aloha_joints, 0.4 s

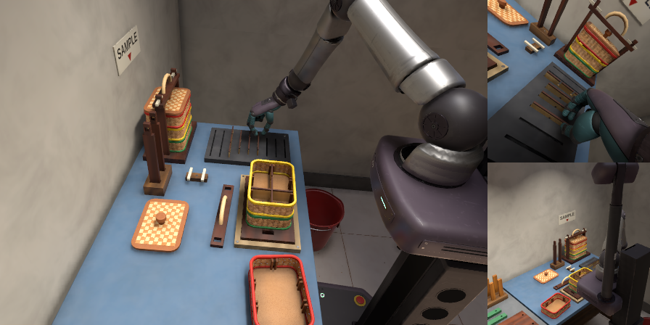R joints 56 68 -8 78 -106 -42 56, 421 -432 65, -1 0 -100, 100 8 -1, 12, tips 15 33 124, 23 60 125, 6 60 125, -10 40 66, -21 39 59. Torso joints 814. Base. Camera 398 548 717, 6 -77 -63, -99 -13 6
[0.974, 1.183, -0.145, 1.369, -1.856, -0.728, 0.981, 0.12, 0.015, 0.033, 0.124, 0.023, 0.060, 0.125, 0.006, 0.060, 0.125, -0.010, 0.040, 0.066, -0.021, 0.039, 0.059, 0.814, 0.000, 0.000, 0.000]

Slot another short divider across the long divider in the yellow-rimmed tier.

[0.987, 1.232, -0.122, 1.345, -1.829, -0.691, 0.950, 0.12, 0.016, 0.034, 0.125, 0.024, 0.060, 0.125, 0.006, 0.060, 0.125, -0.010, 0.040, 0.066, -0.021, 0.039, 0.060, 0.813, 0.000, 0.000, 0.000]
